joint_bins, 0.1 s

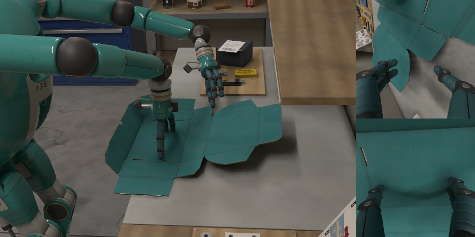R joints 100 36 -101 80 98 -63 -25, 511 -64 816, 1 0 -100, 4 100 0, 126, tips 0 -76 145, 12 74 147, -12 74 146. L joints 71 45 -57 53 117 -55 -67, 650 146 851, 23 -69 -69, -23 65 -73, 75, tips 0 47 145, 12 -45 147, -12 -45 147. Torso joints 465. Base. Camera 742 -1320 1602, -13 86 -49, 99 12 -6

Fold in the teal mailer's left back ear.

128 128 128 128 128 128 128 238 128 128 128 128 128 128 128 128 128 128 128 128 128 128 128 128 152 128 128 128 128 128 128 128 128 128 128 128 128 128
